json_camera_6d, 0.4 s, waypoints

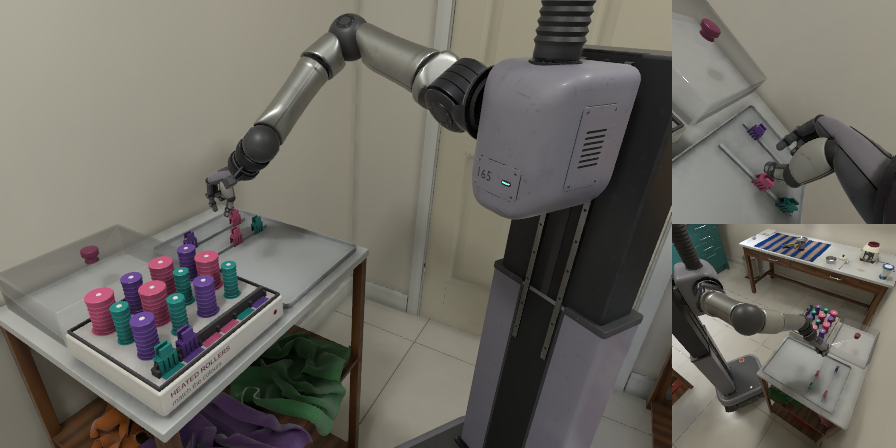R -251 -32 946, -11 85 51, -84 -35 41, 11, tips 13 23 104, 13 56 106, 5 37 62, -8 33 55. Base. Camera 521, 1 -89 -45
{"arm": {"position": [-0.251, -0.032, 0.946], "rotation": [-0.526, 0.381, -0.761, -0.843, -0.353, 0.406], "gripper": 0.011, "thumb": [0.013, 0.023, 0.104], "index": [0.013, 0.056, 0.106], "middle": [0.005, 0.037, 0.062], "ring": [-0.008, 0.033, 0.055]}, "base": [0.000, 0.000, 0.000]}

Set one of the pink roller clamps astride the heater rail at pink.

{"arm": {"position": [-0.262, -0.063, 1.110], "rotation": [-0.526, 0.377, -0.762, -0.841, -0.363, 0.401], "gripper": 0.011, "thumb": [0.013, 0.022, 0.104], "index": [0.013, 0.056, 0.106], "middle": [0.005, 0.037, 0.062], "ring": [-0.008, 0.033, 0.055]}, "base": [0.000, 0.000, 0.001]}
